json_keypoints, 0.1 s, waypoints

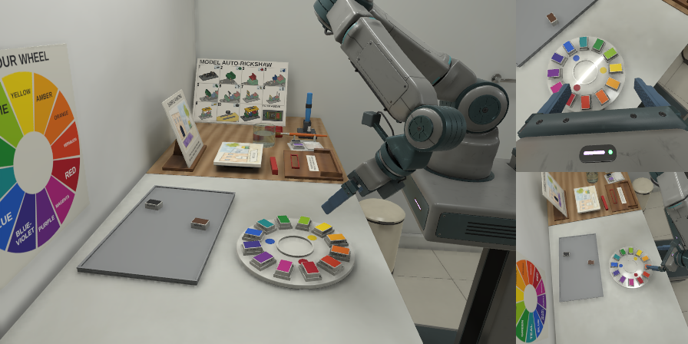R 337 233 144, 48 -40 -78, -63 -78 1, 110. Base. Camera 421 924 463, 13 -92 -37, -99 -16 4
{"arm": {"points": [280.3, 280.5, 238.3, 378.2, 282.9, 143.3, 296.7, 182.2, 145.2]}, "base": [0.0, 0.0, 0.000]}

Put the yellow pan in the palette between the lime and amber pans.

{"arm": {"points": [265.8, 315.2, 266.7, 363.9, 317.3, 172.0, 282.3, 216.6, 174.0]}, "base": [0.1, 0.0, 0.000]}
